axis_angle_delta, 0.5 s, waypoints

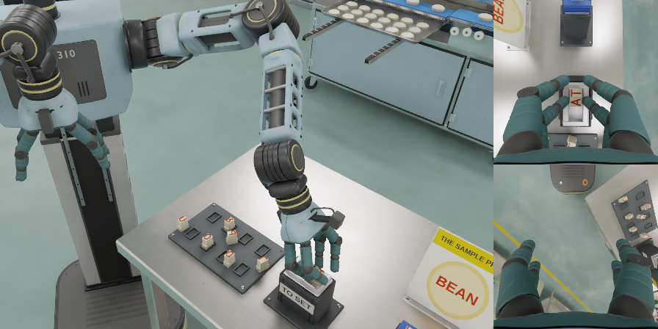R 411 27 316, 0 0 -100, 0 100 0, 112, tips 19 -66 131, 19 66 131, -19 66 131, -19 -66 131. L 599 434 131, 41 27 -87, 55 -84 0, 18, tips 19 18 131, 19 -17 130, -19 -18 131, -19 18 131. Base. Camera 1083 154 813, -75 21 -63, 26 97 2

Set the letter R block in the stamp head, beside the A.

right position: 0.0 0.0 0.0; rotation: 0.89 -0.44 -0.07 0.1
left position: -0.2 -0.1 0.9; rotation: -0.50 -0.14 0.86 2.0; gripper: 2.6; thumb: 0.0 0.3 0.0; index: 0.0 -0.5 0.0; middle: 0.0 -0.4 0.0; ring: 0.0 0.4 0.0
base: 0.0 0.0 0.0
